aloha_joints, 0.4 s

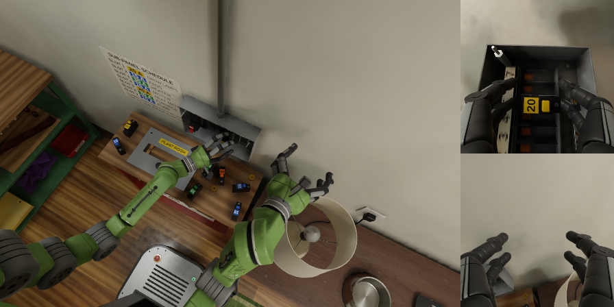R joints 12 2 71 93 40 -117 135, 588 -303 1382, 92 -19 -33, -23 -97 -10, 90, tips 18 -53 146, 18 53 147, -18 53 147, -18 -53 147. L joints -17 3 16 86 54 -25 -39, 675 -53 1091, 84 -54 0, 0 0 -100, 63, tips 18 40 146, 18 -39 147, -18 -42 146, -18 43 146. Torso joints 769. Base. Camera 296 -211 1972, 36 14 -92, 45 -89 4
[-0.292, 0.057, 0.273, 1.503, 0.937, -0.436, -0.679, 0.50, 0.018, 0.040, 0.146, 0.018, -0.039, 0.147, -0.018, -0.042, 0.146, -0.018, 0.043, 0.146, 0.205, 0.030, 1.242, 1.626, 0.693, -2.051, 2.363, 0.72, 0.018, -0.053, 0.146, 0.018, 0.053, 0.147, -0.018, 0.053, 0.147, -0.018, -0.053, 0.147, 0.769, 0.000, 0.000, 0.000]

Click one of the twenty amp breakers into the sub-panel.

[-0.291, 0.052, 0.273, 1.512, 0.950, -0.442, -0.688, 0.72, 0.018, 0.053, 0.146, 0.018, -0.053, 0.147, -0.018, -0.021, 0.145, -0.018, 0.019, 0.144, 0.205, 0.032, 1.240, 1.624, 0.691, -2.048, 2.362, 0.72, 0.018, -0.053, 0.146, 0.018, 0.054, 0.146, -0.018, 0.054, 0.146, -0.018, -0.054, 0.146, 0.769, 0.000, 0.000, 0.000]
